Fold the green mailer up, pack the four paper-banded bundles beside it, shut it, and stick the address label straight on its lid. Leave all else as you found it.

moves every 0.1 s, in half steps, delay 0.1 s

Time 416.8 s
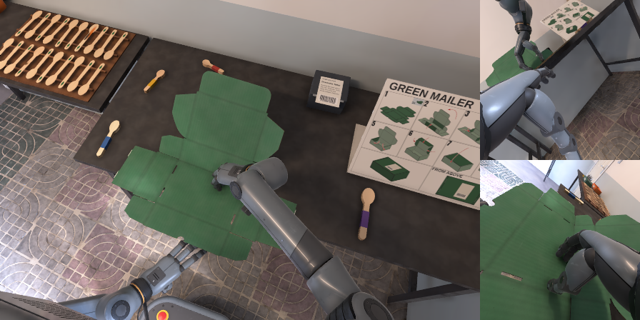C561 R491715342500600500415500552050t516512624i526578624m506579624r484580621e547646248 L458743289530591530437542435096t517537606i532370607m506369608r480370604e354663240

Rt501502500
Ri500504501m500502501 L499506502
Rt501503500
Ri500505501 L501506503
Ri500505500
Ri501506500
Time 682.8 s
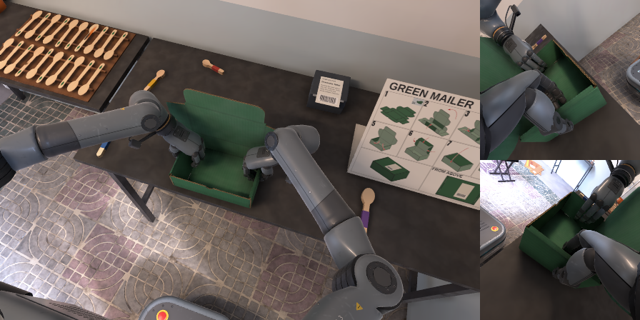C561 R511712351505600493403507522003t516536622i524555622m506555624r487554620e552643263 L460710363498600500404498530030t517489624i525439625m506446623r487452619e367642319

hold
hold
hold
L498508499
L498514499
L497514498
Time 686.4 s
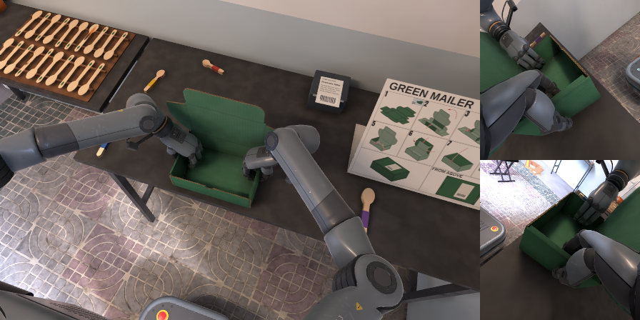C561 R511712351505600493403506522003t516536622i524555622m506556624r487554620e552644263 L457714364498600500404498529025t517484624i525439625m506447623r487447620e366642318

L496504500
L496504500m500502500r500500499
Lm500503500
Lm500504501r500501498
Lm500504500
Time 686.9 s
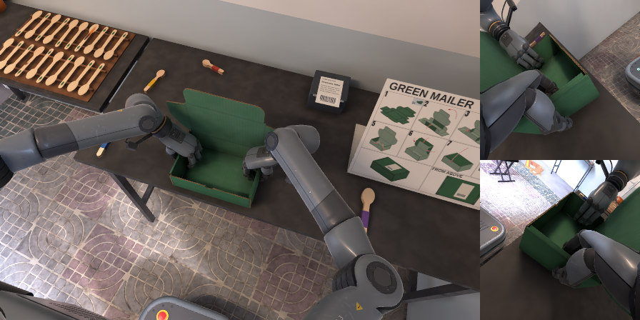C561 R511712351505600493403506522003t516536622i524555622m506556624r487554620e552644263 L457714365498600500404499529025t517484624i525439625m506446623r487447619e366642318

Lm500504500r500501500
Lm500503498r500500501
Lm500502498
L496504500m500499498
L496504500m500498498
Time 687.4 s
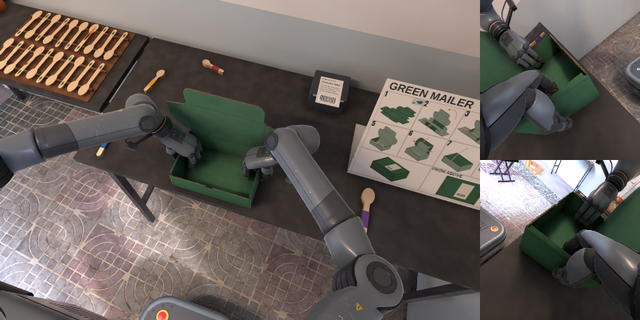C561 R511712351505600493403506522003t516536622i524555622m506556624r487554620e552644263 L457714365498600500404498529024t517484624i525439625m506448623r487447619e366642318

L496504500m500498498
L497504498m500500499r500500501
L497504498m500502500
L497506498m500504501
L496506500m500507500r500502500
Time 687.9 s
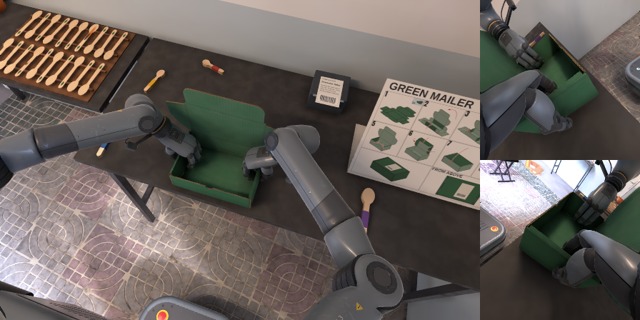C561 R511712351505600493403506522003t516536622i524556622m506556624r487554620e552644263 L456715365498600500404498529025t517484624i525439625m506446622r487446620e365643318

Lm500508500r500503499
Lr500503498
Lm500504499r500501499
Lm500501498r500499500
Lm500498498
Lm500494499
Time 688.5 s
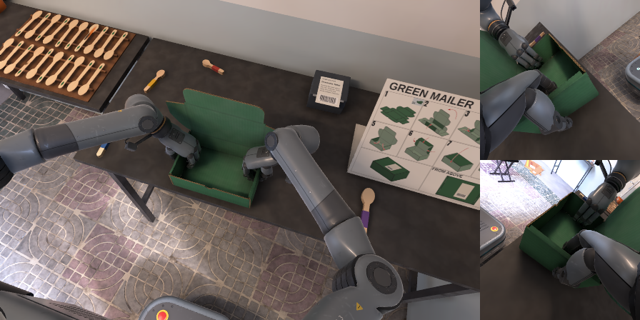C561 R511712351505600493403506522003t517536622i524556622m506556624r487554620e552644263 L456715365499600500404499529024t517484624i525439625m506449624r487448619e366643318

L496506500m500494499r500499500
Lr500499500
L498506499m500501500
L498506499m500504501r500502500
L498506499r500503499
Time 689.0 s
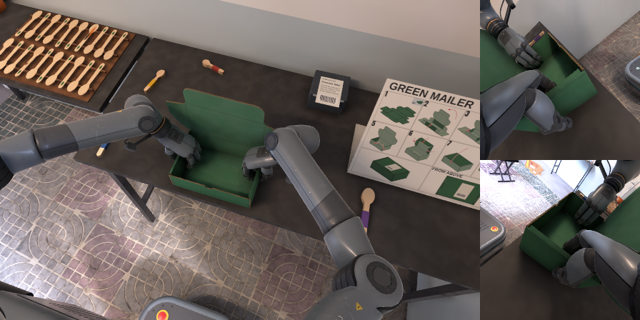C561 R511712351505600493403506522003t517536622i524556622m506556624r487554620e552644263 L455716365498600500404498529027t517484624i525439625m506443622r487445620e365643318

L497506498m500504500r500505499
Lm500505500r500505499
Lm500505499
Lm500505499
Lm500503498r500501498
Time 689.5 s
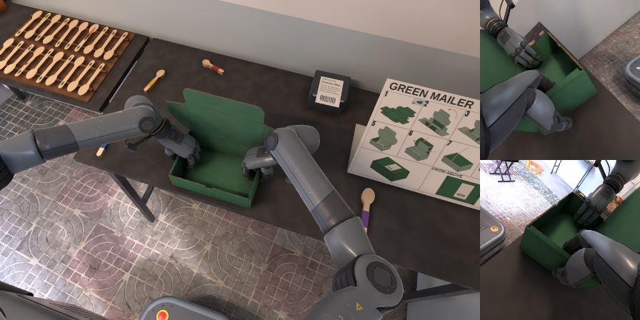C561 R511712351505600493403506522003t517536622i524556622m506556624r487554620e552644263 L455716365499600500404499529024t517484624i525439625m506448624r487449620e366643318

Lm500502497r500499498
L501504498m500500497r500497498
L506504497m500499498r500497500
L509502496m500499498r500497501
L512502495m500500499r500500502
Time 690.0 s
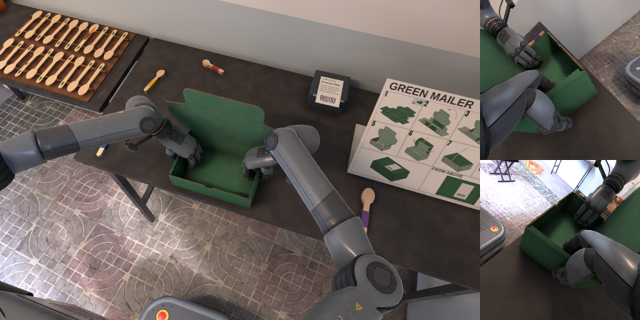C561 R511712351505600493403506522003t517536622i524556622m506556624r487554620e552644263 L456717365498600500404498529024t517484624i525442624m506447622r487446618e366643318

Lm500501501
Lm500504501r500502500
Lm500507500
Lm500507500r500501500
Lm500504501
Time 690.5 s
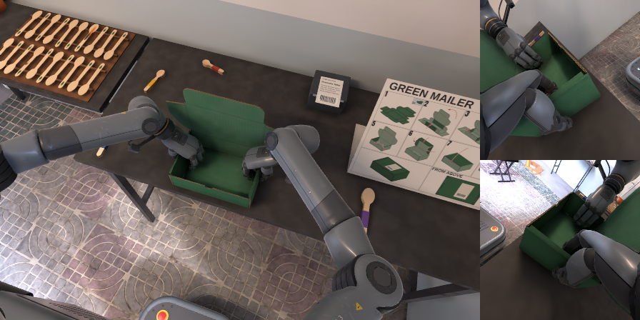C561 R511712351505600493403506522003t517536622i524556622m506556624r487554620e552644263 L458717364498600500404498529023t517484624i525441624m506449622r487447619e367644318

Lm500500501
Lm500496500
L499498497501500498500m500492500
L499482497500500493500m500492500
L499464495496500486500m500492499
